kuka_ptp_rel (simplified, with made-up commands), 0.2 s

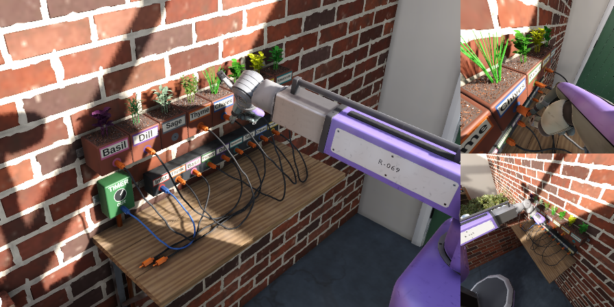R joints -3 96 117 -35 -69 106, 768 -59 263, 53 11 -84, 7 -99 -9, 0, tips 18 44 123, 24 57 122, 6 36 82, -8 29 70, -17 30 61. Torso joints 709. Base. Camera -27 817 878, 58 -62 -53, -73 -68 0

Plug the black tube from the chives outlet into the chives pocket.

GRIP(0.5)
SET_middle({middle_x -0.1, middle_y -0.2, middle_z -1.3})
SET_ring({ring_x 0.1, ring_y -0.6, ring_z -2.1})
SET_base({forward -0.3, left 0.0, turn_left -0.02})
